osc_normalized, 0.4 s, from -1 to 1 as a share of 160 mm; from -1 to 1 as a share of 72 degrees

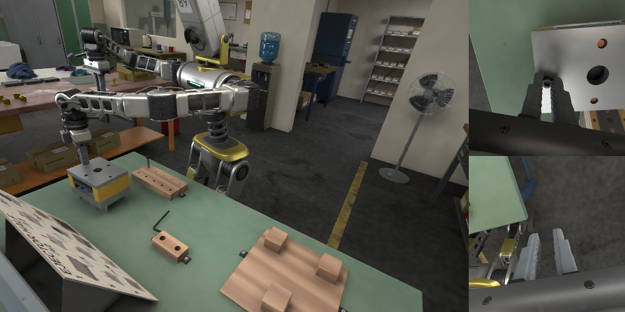R 365 -340 292, 0 0 -100, 23 -97 0, 17. L 533 -41 137, 1 0 -100, -1 100 0, 12. Base. Camera 667 821 590, -62 -63 -47, -74 66 9

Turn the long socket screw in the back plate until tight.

[0.000, 0.000, 0.000, 0.000, 0.000, 0.000, 0.68, -0.003, 0.003, -0.002, 0.001, 0.006, -0.342, 0.51, 0.000, 0.000, 0.000]
